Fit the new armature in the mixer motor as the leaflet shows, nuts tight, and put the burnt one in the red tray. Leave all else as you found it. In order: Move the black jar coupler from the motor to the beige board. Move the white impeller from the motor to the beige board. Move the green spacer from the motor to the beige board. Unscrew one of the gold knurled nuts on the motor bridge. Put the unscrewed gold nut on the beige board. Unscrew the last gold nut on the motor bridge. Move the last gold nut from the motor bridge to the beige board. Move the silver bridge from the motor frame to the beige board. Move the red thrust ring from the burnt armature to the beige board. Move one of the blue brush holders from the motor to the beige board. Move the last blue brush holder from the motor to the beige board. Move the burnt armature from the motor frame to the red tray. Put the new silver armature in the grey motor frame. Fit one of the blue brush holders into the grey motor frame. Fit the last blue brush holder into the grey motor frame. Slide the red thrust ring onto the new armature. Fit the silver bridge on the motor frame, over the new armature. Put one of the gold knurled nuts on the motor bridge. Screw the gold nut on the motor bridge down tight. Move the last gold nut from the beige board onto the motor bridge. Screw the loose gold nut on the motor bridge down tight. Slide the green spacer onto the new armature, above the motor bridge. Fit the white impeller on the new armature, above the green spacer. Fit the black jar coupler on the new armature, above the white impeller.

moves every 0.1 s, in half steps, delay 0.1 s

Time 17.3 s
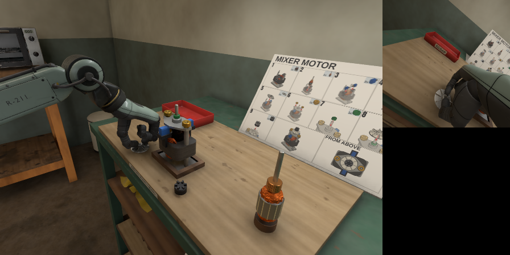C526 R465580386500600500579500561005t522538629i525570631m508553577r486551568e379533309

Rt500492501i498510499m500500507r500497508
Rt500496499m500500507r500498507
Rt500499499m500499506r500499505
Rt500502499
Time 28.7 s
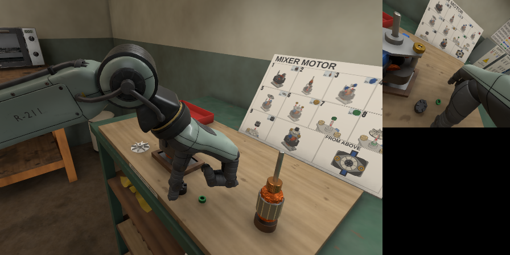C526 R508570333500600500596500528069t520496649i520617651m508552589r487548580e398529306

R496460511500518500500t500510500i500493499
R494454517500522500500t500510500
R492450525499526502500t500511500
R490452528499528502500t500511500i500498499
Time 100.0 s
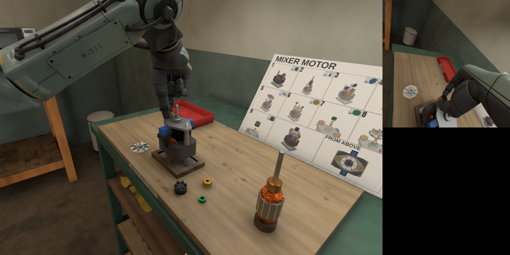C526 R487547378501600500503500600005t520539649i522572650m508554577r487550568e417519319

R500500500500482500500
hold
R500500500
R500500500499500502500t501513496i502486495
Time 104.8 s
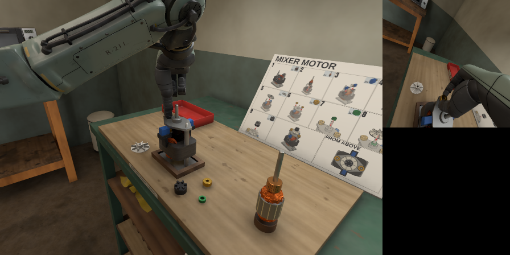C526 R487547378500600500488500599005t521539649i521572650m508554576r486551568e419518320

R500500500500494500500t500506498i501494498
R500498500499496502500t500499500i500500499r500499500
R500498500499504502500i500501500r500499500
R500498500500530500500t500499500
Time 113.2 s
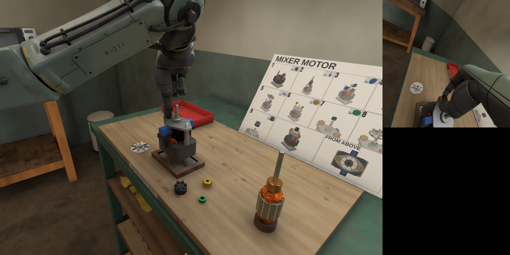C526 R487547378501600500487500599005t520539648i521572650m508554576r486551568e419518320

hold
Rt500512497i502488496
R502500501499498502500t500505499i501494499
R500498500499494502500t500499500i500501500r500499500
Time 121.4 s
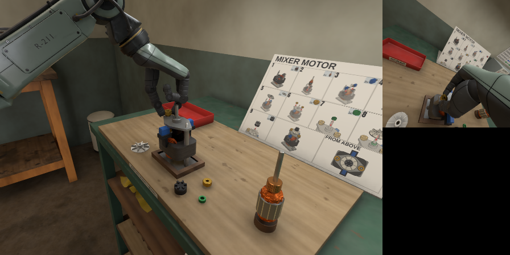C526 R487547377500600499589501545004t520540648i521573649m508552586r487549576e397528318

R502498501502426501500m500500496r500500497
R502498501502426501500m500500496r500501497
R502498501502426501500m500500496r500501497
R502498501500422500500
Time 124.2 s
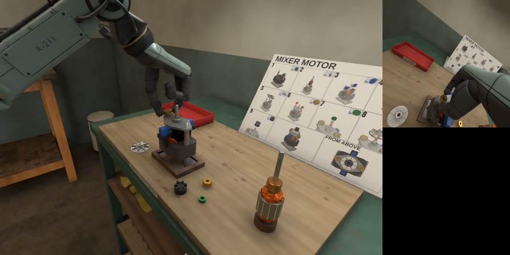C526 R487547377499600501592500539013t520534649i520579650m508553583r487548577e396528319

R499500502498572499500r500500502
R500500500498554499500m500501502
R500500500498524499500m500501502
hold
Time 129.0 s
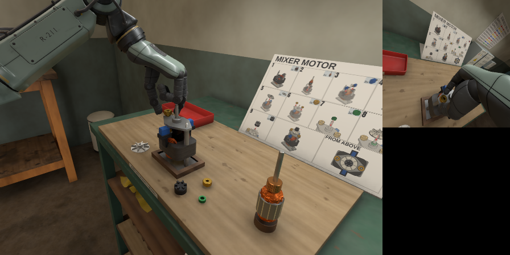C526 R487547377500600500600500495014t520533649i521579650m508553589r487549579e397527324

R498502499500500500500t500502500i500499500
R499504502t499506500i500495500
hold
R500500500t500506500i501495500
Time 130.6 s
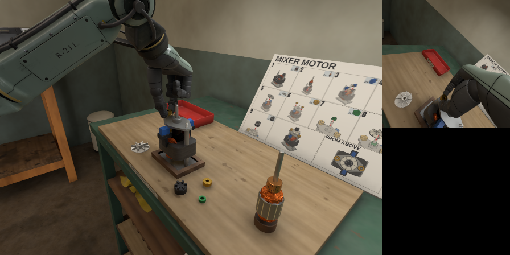C526 R487547377501600500537500593004t520540648i521572650m508553579r487550571e407525317

R502498501499424502500m500500497r500501497
R501498503501430503500
R500498500501454503500
R500498500500482500500
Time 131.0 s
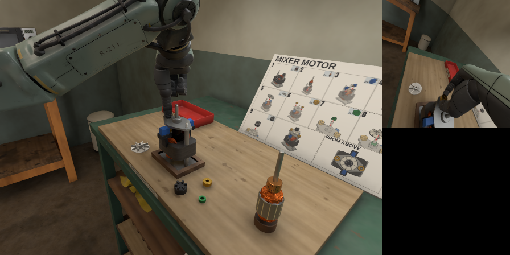C526 R487547377500600500489500599004t520540648i521572650m509553576r487551568e419518319

R500498500500496500500
hold
Rt500512496i502488496m500501499r500501500
R500498500499498502500t500505499i501495499
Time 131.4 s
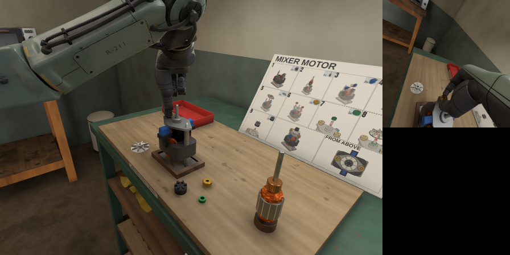C526 R487547377500600501487500599005t520540648i521573650m509553576r487551568e420518319

R500498500500494500500t500499500i500501500m500499500r500499500
Rm500499501r500499500
R500498500t500499500
R500498500499524502500i500501500
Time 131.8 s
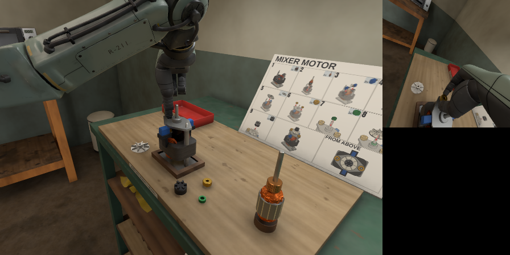C526 R487547377500600501485500599007t520538649i521574650m509553576r487550568e420518320

R500500500499554502500t500498500i500502500
R498500499498572499500t500496500i499504500
R496498499499578497500i499503500
R498500499501580498500m500500502r500500502
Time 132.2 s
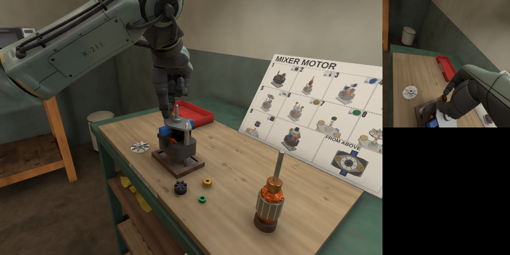C526 R487547377500600500534500594012t520534649i520578650m509553577r487550568e409524317

R500500500501576498500m500500505r500499506
R500500500500574500500t499500500m500499505r500499506
R498500499500572500500i500501500m499499509r500499507
R498500499499572497500r500499506
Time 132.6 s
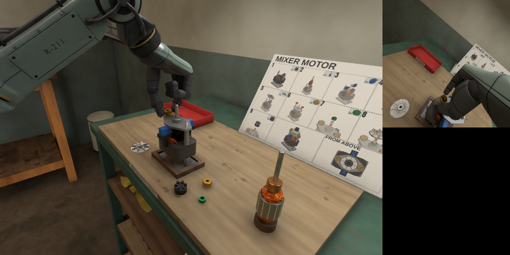C526 R487547377499600501580500560013t520533649i520579650m508552583r487549574e399528318

R498500499499572497500m500501506r500499505
R498500499498572499500m500500503
R500500500498572499500m500501502
R500500500498558499500
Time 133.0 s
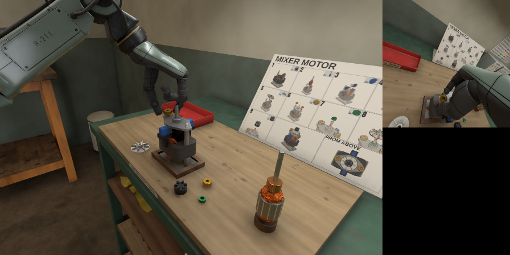C526 R486547377500600501600500509013t519533649i520580650m508552589r487548579e396527322

R500500500498530499500
hold
hold
R500502500t500501500i500499500
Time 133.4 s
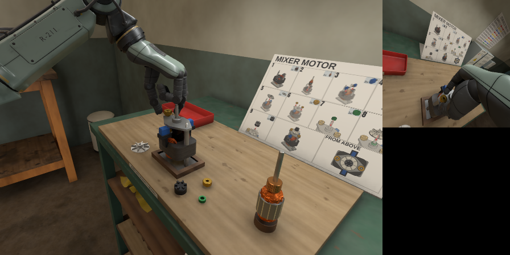C526 R486547377500600500600500495014t519533649i520580650m508553589r487548579e396527324

R500504500t500505500i500495500
hold
Rt500505500i500495500
Rt500504500i501495500
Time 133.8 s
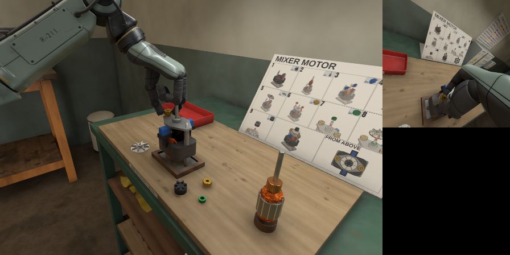C526 R486547377500600500600500495007t520538649i521575650m508553589r487548579e396527324

R500500500500496500500t500501500i500499500
R500500500500470500500t500505498i501494498m500500499r500500499
R500500500500442500500t501511496i502489496m500500496r500500497
R501500498500430500500t501515495i502485495r500500496
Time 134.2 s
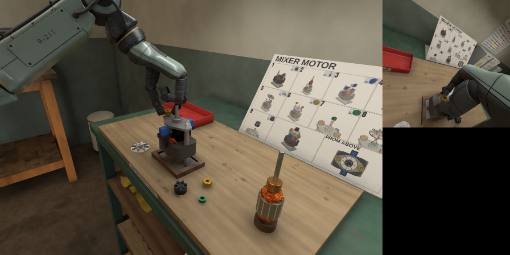C526 R487547377500600500598500518005t520539648i521573650m508553588r487548578e396528321

R502500501502426501500m500500496
R502498501502426501500m500500496r500500497
R502498501502426501500m500500496r500500497
R502498501502428501500m500500496r500500497
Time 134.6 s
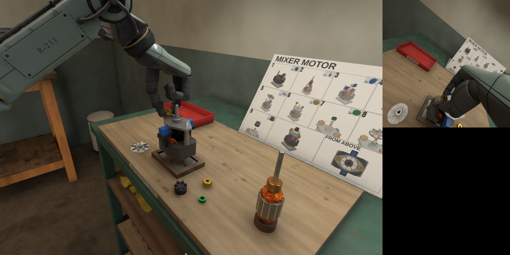C526 R487547377500600499573500568004t520540648i521573650m508553583r487548574e400527317

R502498501502426501500m500500496r500501497
R502498501502424501500r500501497
R502498501502422501500m500500497r500501497
R501498503500424500500m500501497r500501497
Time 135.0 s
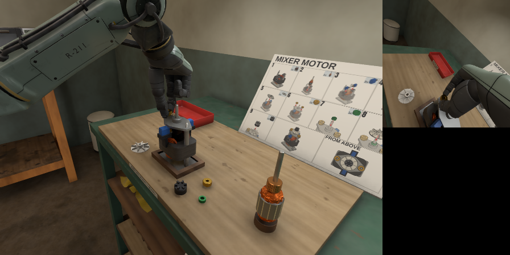C526 R487547377501600500523500597004t520540648i521573650m508553579r487549570e411523317

R499498502499428502500
R500496500501452503500
R502494501m500500499r500502499
hold
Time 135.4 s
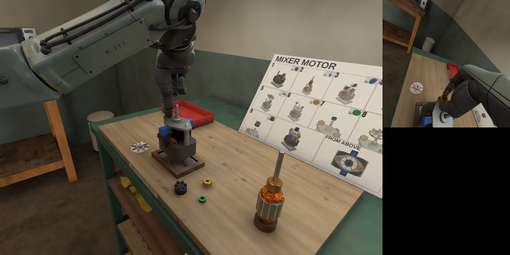C526 R487547378500600501487500599005t520540648i521573650m508554576r487551568e420518320

hold
hold
R500500500
Rt502515495i503485495
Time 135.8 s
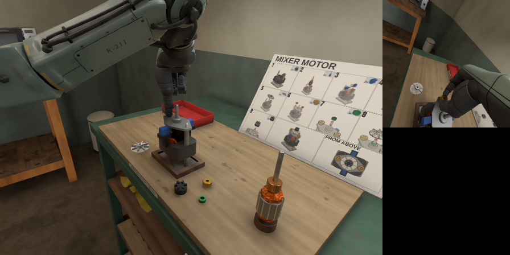C526 R487546378500600501488499599005t520540648i521573650m508554576r487552567e420518320

R500494500t502517495i503483495
R500488500i503483494
R500486500
R498486499
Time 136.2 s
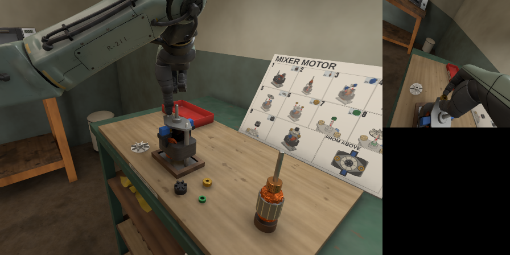C526 R487544378500600501488499599004t520540648i522572650m508554576r487552567e420517320

R498490499
R500496500
hold
hold
R495496515
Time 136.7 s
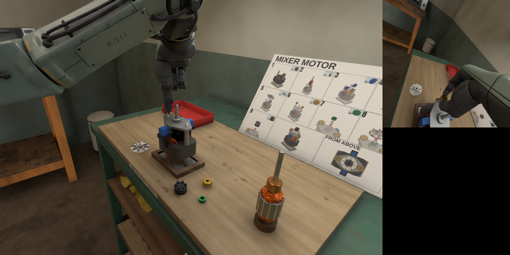C526 R487543378500600500488500599005t520540648i522572650m508554576r487552567e421517320

R491496533498504499500
R485514550498512499500
R479538561500520500500
R480562559500524500500
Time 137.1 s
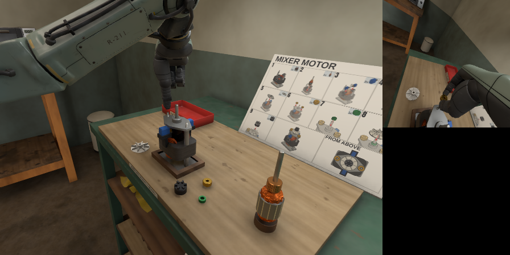C526 R484545386500600500494500600005t520540648i522572650m508554576r487552567e417518323

R483576549501526498500
R487588538501526498500
R491592526503524499500
R493584514503520499500
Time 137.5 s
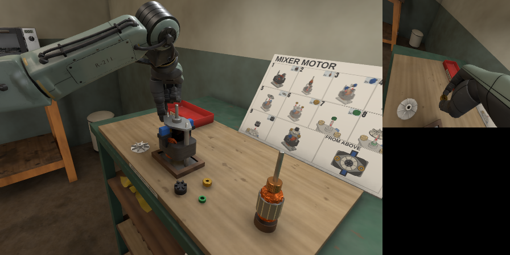C526 R481563396499600499513501599004t520540648i522572650m508554576r487552567e409522324

R496570505501516498500
R499548502
R498530499
R498514499
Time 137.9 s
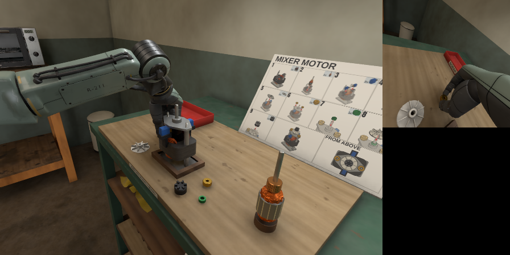C526 R481576398500600499522501598004t520540648i522572650m508554576r487552567e406524323

R500506500t503518494
hold
hold
Rt502514496i502488496
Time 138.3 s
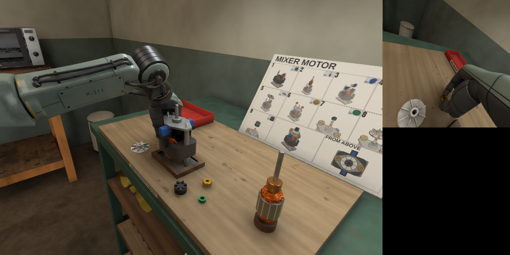C526 R481577398500600500522500598004t520540648i522572650m508554576r487552567e405524323

Rt500505499i500496499
Rt499500500i500501500
R500500500t500499500
Ri500501500
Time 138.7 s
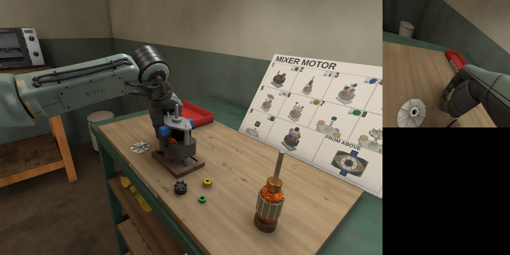C526 R481577398500600500522500598007t520538649i521574650m508554576r487552567e405524323

Rt500499500
Rt500498500i499503500
Rt500497500i499504500
Ri499504500
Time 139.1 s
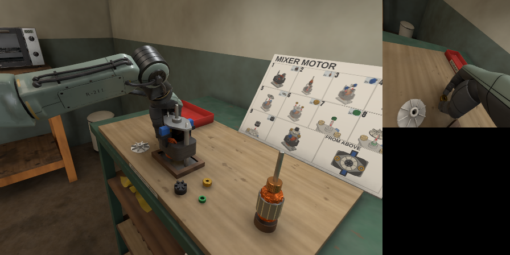C526 R481577398500600500522500598010t520536649i521575650m508554576r487552567e405524323

Ri500503500
hold
Ri500502500
R500498500i500501500
R500492500
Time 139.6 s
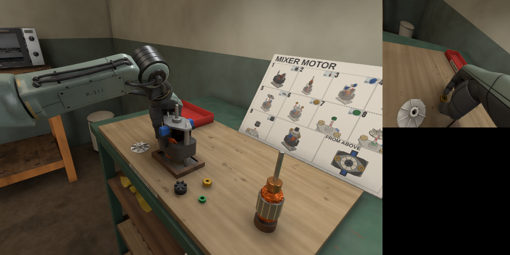C526 R481577398500600500522500598013t520534649i521579650m508554576r487552567e405524323

R500484500i500499500m500499504r500498503
R500482500t500499500m500499507r500497507
R500482500i499500500m500500507r500497508
Rm500497506r500499507
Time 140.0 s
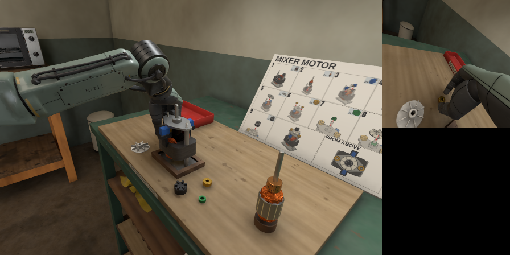C526 R481573398500600500522500598013t520534649i521579650m508553582r487549574e405524323

Rm500498505r500500505
R500500500m500499504r500500504
hold
Rm500501502
Rt499495501i499507502
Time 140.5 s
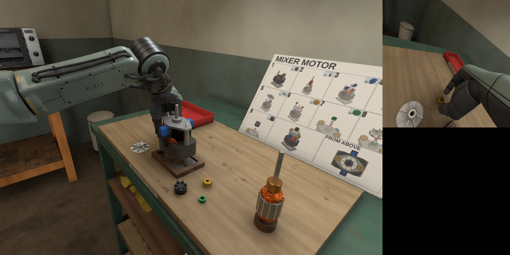C526 R481573398500600500522500598013t520533649i520579650m508551587r487548579e406524323

Rt499481503i498522503m499501502
Rt499466501i499532501
Rt501464498i501533497
Rt501472496i501525496
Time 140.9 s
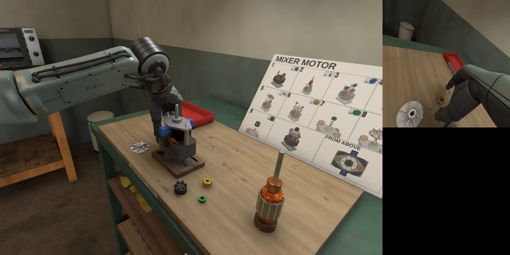C526 R481573398500600500522500598060t519502650i519611651m507552589r487549579e406524323

hold
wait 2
Rt500499500
hold
hold
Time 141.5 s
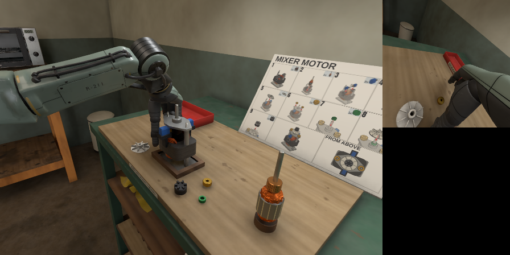C526 R481573398500600500522500598083t519487647i520625648m507552589r487549579e406524323

hold
R501488498500502500500t500502501i500493502
R501476498500504500500t500505501i500490501
R501464496500510500500t500508501i500488501
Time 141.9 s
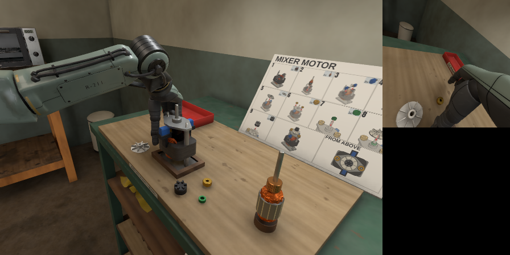C526 R481570398500600500524500597077t520489648i520618650m507552589r487549580e405524323

R503454492500516500500t500510501i500489500
R507446486500522500500t500510500i500490500
R509444480500526500500t500510500i500489499
R511444474499526502500t500510500i500489493
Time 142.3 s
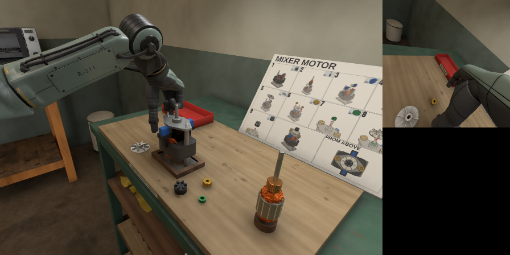C526 R482559395500600500539500592057t520502649i520604650m507552589r487549580e404525322

R515446469499526502500t500509498i501490487
R519448464500528500500t500510493i502491484
R518454460500528500500t501511486i502492487
R520458454498528499500t502511482i502491493
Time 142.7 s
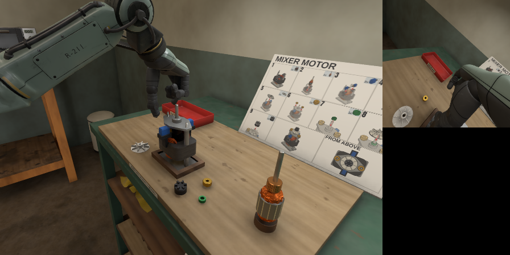C526 R486547387500600501558499582036t520516642i522590632m507552589r487549580e404525320

R523462453498526499500t502509487i501496498
R523466453500526500500t501508493i500496500
R523472453500526500500t500503498
R520482454497520501500
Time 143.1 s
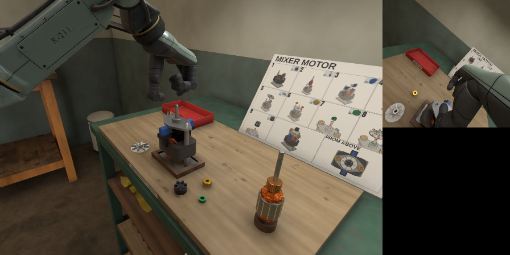C526 R490540376500600501574499568023t522526629i523584630m507552589r487549580e404525318

R518488460497514501500t500501500i500499500
R514500473498508499500t500504500
R508508484500504500500t500502499i500497499
R502506494500502500500t500501500i500499500
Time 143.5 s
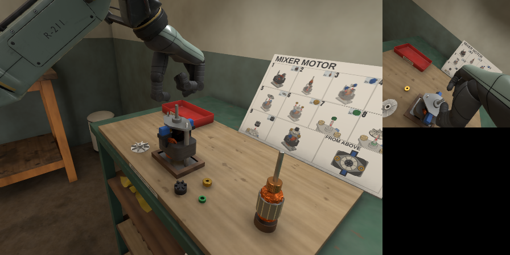C526 R493539369500600500578500562020t522529629i523583630m507552589r487549580e405526317

R500502500t500501500i500499500
Ri500501501
Ri500501500
R500502500
R502514501
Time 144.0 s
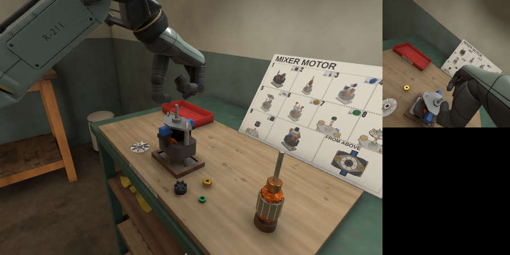C526 R493540369500600500579500562019t522530629i523583630m507552589r487549580e405526317

R503528499
R501544498
R500554500
R498546499
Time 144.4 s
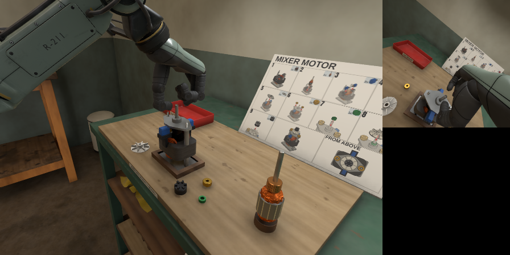C526 R494547369500600500579500562019t522530629i523583630m507552589r487549580e401527315

R498528499
R500514500
R500504500
hold
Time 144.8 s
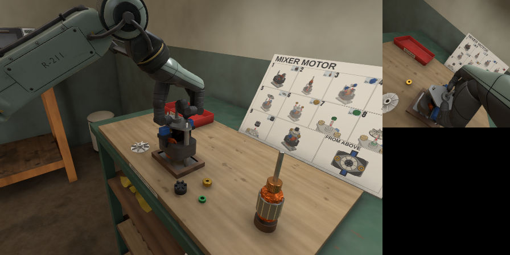C526 R494553369500600500579500562019t522530629i523583630m507552589r487549580e400528314

hold
Rt500502500i500499500
Rt500505500i500495500
hold
Ri501495500
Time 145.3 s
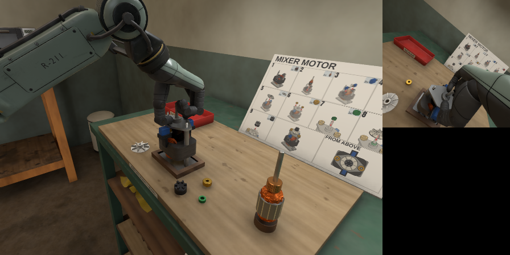C526 R494553369500600500579500562013t522533629i523579630m507552589r487549580e400528314

Ri501495500
Rt500501500i501495500
Rt500502500i500495500
Rt500503500i500495500
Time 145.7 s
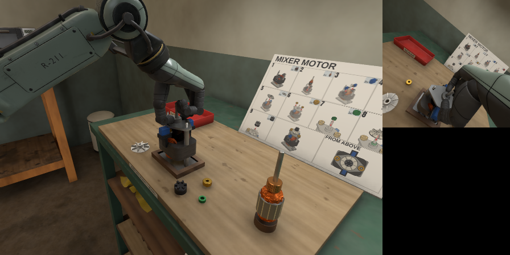C526 R494553369500600500579500562009t522535629i524574631m507552589r487549580e400528314

Rt500501499i500498499
Rt501504498i501495497m500500498r500500497
Rt501509496i502492495m501500496r500500496
Rt501510496i502491495
R500498500t501511496i502490496m500500496r500500497
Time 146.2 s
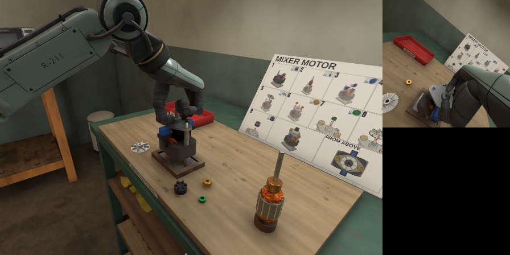C526 R494553369500600500579500562007t522537628i524573630m508552586r487549576e400528314

R500488500m500500496r500500497
R500474500m500500496r500500497
R500456500i502489495m500500496r500501497
R500444500m500500496r500501497
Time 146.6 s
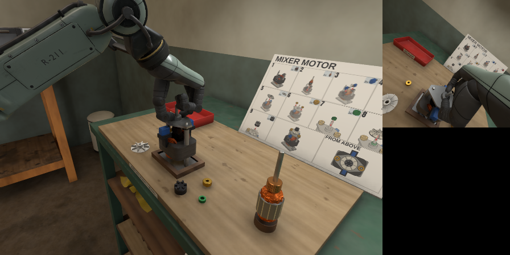C526 R494549369500600500579500562006t523537628i525573631m508552581r487549573e402527315

R500450500
R500464500i501489494m500501497r500501497
R500482500
hold
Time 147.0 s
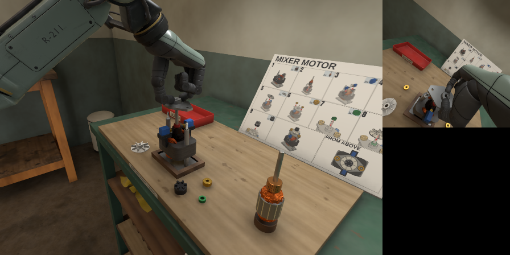C526 R494539369500600500579500562007t522537629i525573631m508553577r487550569e405526317

Rm500501499r500502499
hold
R502498501
R512490496
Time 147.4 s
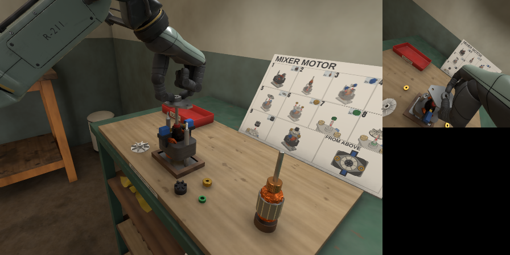C526 R494539369500600500579500562007t522537629i525572631m508554576r487552568e405525317

R528486486
R549492475
R569504465499500502500
R577524461
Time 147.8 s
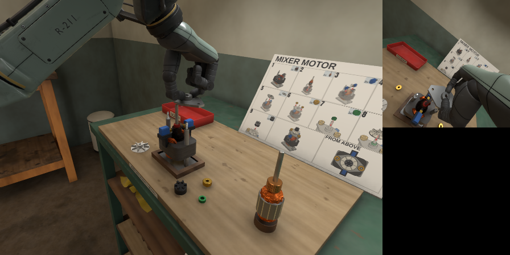C526 R504538364499600500579501562007t522537629i525572631m508554576r487552568e413522316

R576542463
R569556465
R562566468
R556576473499502497500
